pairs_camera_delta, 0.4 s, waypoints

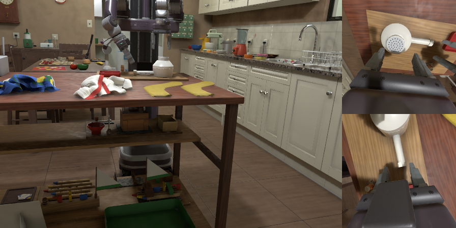R -218 -294 1581, 47 82 33, 16 29 -94, 56. L -54 -372 1597, -4 96 27, -99 1 -16, 76. Base. Camera 1091, 4 -97 -26

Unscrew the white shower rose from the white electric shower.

R: position x=+13 y=+21 z=+8 rotation rx=-0.9 ry=-2.2 rz=-2.1 | L: position x=+2 y=+21 z=+0 rotation rx=-0.5 ry=+2.3 rz=+0.6 | base forward=+0 left=+0 turn_left=+0.0
